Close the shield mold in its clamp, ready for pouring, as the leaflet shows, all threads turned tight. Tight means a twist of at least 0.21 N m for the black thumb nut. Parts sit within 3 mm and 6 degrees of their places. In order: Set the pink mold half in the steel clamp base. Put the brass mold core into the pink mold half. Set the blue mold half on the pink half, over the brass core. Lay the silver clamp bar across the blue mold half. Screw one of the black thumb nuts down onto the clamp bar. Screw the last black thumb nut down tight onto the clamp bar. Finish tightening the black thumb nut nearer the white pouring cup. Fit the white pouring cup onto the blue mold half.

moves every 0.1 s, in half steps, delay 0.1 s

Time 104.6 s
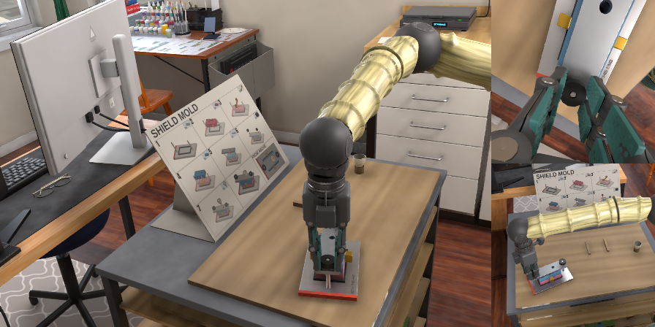C527 R527649440500600500597500477025e594584540

R498498498500550500500
R498498498500550500500e502488496
R498498498500550500500
R498498498500548500500
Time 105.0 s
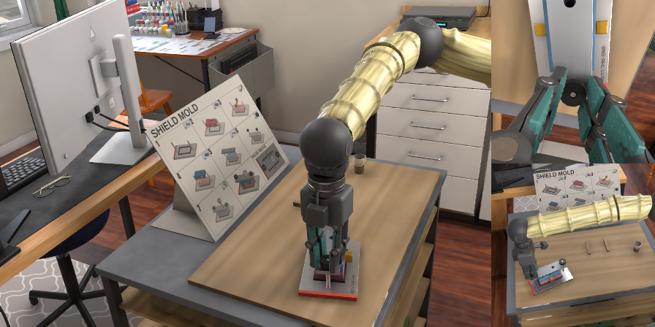C527 R527649440500600500582500443025e594581540

R498498498500548500500e503486494
R496498498500550500500
R496498498500550500500e503488494
R496498498500548500500
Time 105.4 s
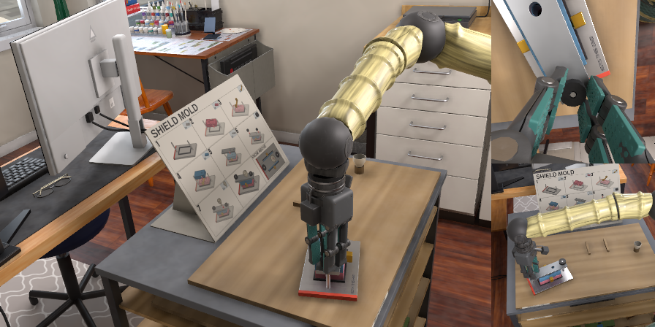C527 R527649440500600500555500417025e595577539

R496498500500542500500
R498498500500536500500e502490496
R498498500500532502500
R498498500500530502500
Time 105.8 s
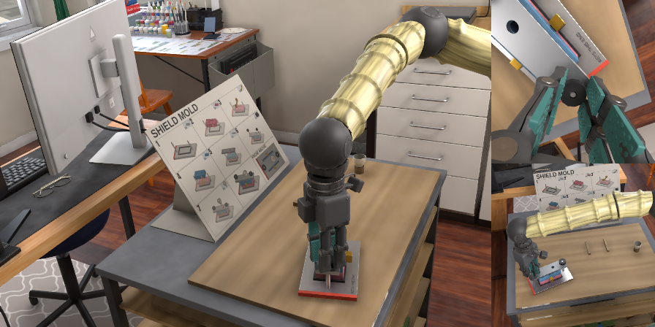C527 R527649440500600500528500404025e596575538

R498498500500532500500e502490496
R498498500500532500500
R498498500500530500500
R498498500500530502500e502490496
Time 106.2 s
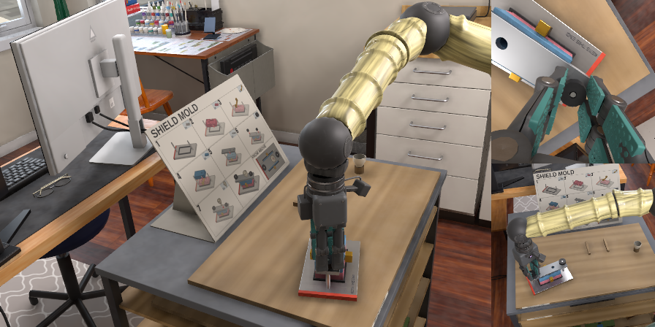C527 R527649440500600499505499400025e596572537

R498498500500524502500
R500500500500492500500
hold
hold
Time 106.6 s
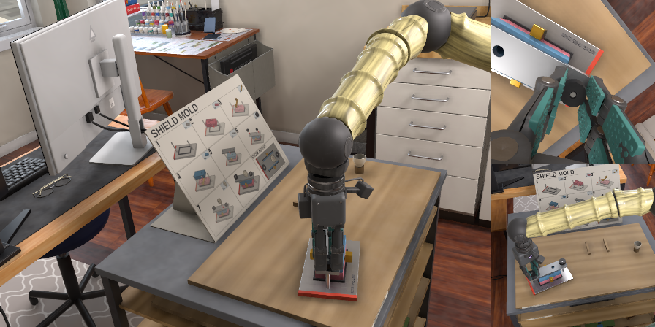C527 R527649440500600499500499400025e597571537

R500500500500498500500
hold
R500500500500498500517
R500498500
hold
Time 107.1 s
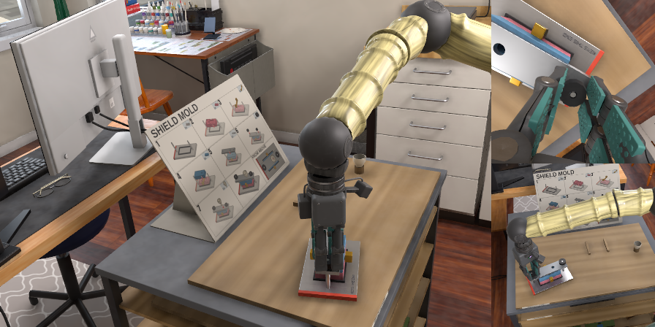C527 R527649440500600499500499400033e597571537

R500496500
R500492500500498500500
R500478502500492500500
R501466506500478500500
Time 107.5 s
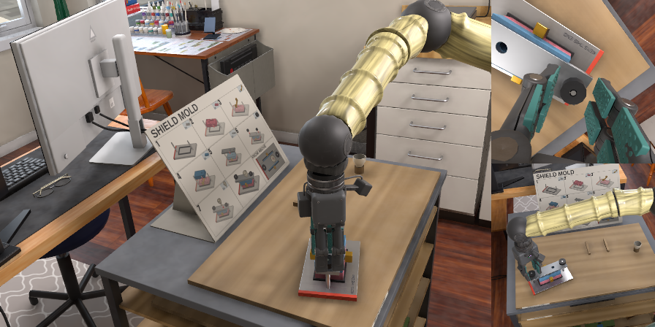C527 R527648440500600499502499400042e597571537

R505460513500450500500e504504518
R506462523500424500500e505514531
R509470537500408500500e508516541
R512478545500402500500e509522549
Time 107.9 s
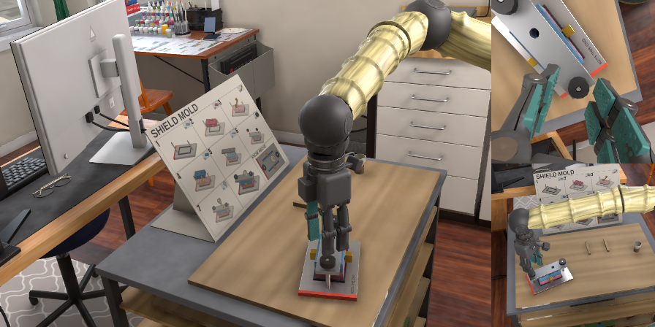C527 R528640444500600500544500410042e598571540

R511488551500402500500e509530553
R511496553500400500500e511532553
R513502553502400500500e513530551
R513506551502400500500e513532549
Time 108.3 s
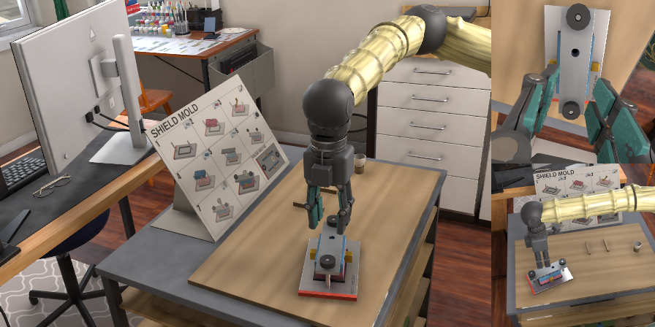C527 R531637455500600499593500464042e601576552

R513510551500400498500e513538549
R511516551500400500500e514538547
R511518549500402500500e514540545
R512518543500412500500e514532540
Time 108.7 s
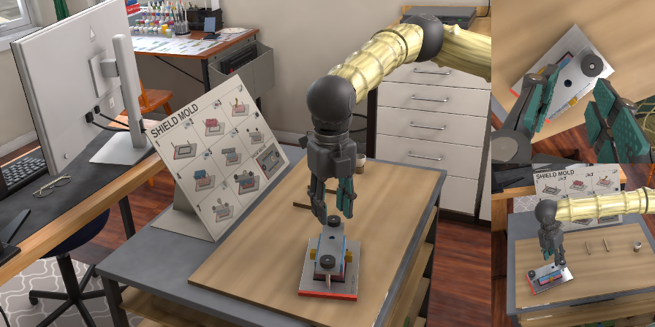C527 R534640467499600500593501538042e604584563

R509522533500432500500e511526529
R504520522502456500500e506522519
R503512508502478498500
hold
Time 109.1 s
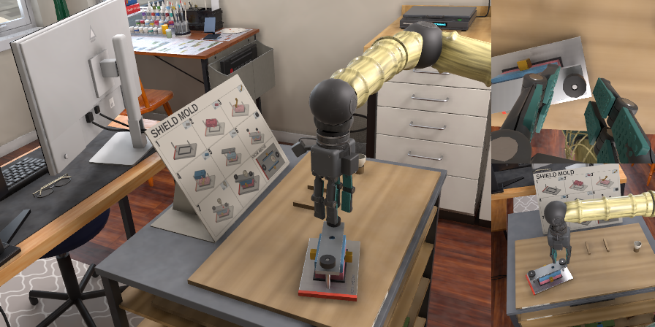C527 R535644473499600500567501574042e606591570

R500498500500500500500
hold
R500500500
R502504498
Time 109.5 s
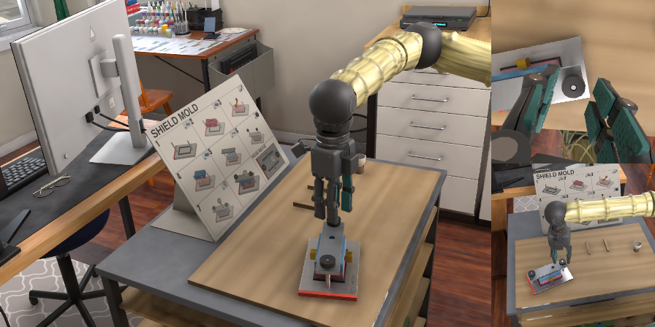C527 R535644473500600500566500575042e606591570

R502508498
R502516500
R500522500
R500518500
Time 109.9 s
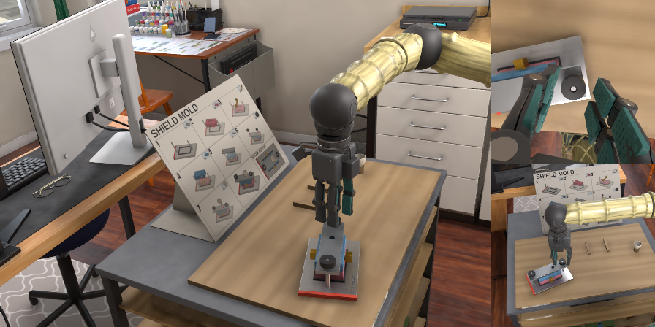C527 R536647473500600500566500575042e606592570

R500510500
R500504500
hold
hold
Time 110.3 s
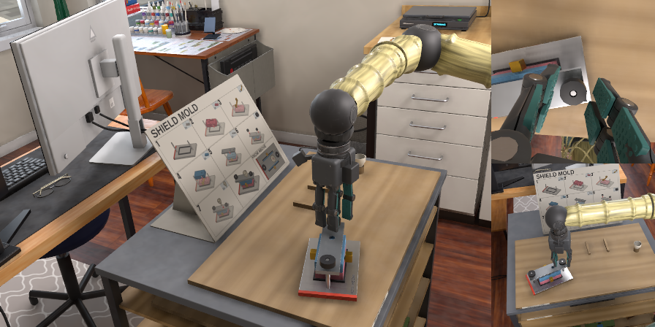C527 R536649473500600500566500575042e606593570

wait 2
R500500500500500500460
R500500500500500500460
R500500500500500500462
hold
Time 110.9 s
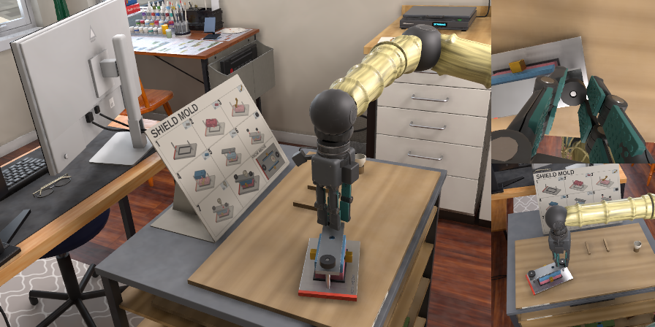C527 R535649473500600500566500575026e606593571

hold
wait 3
R500500500500520500500e500500500
R500500500500542500500
R500500500500552500500e502494500
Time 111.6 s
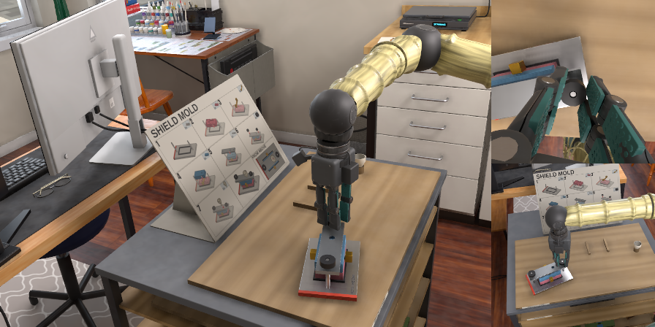C527 R535649473500600500571500571025e606593571

R500500500500554500500
R500500500500556500500e502490500
R500500500500556500500
R500500500500556500500e504486500
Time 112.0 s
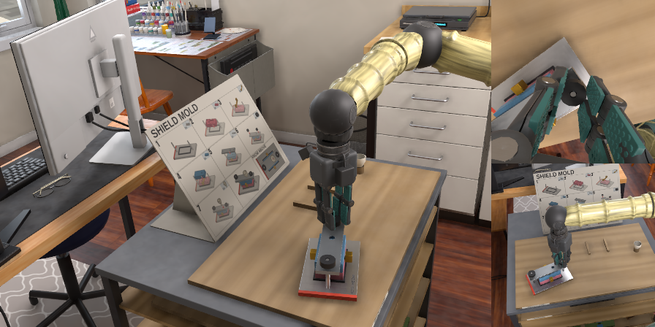C527 R535649473500600500593500537025e607590570

R500500500500556500500e502490498
R500500500500554500500
R500500500500554500500e502488498
R500500500500556500500
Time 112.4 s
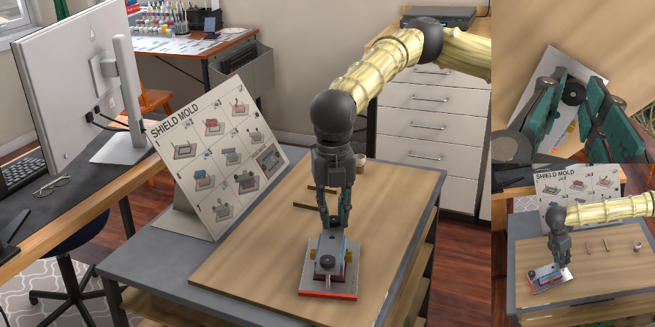C527 R535649473500600500600500497025e607587570

R500500500500554500500e502488498
R500500500500544500500
R500500500500536500500
R500500500500532500500e502490498
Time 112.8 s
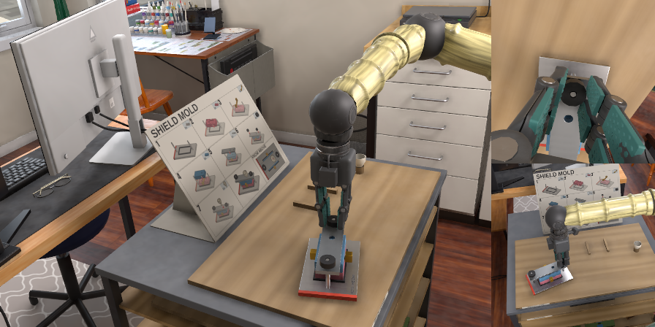C527 R535649473500600500591500459025e608585569

R500500500500532500500e500496498
R500500500500532500500
R500500500500530500500
R500500500500530500500e500494498
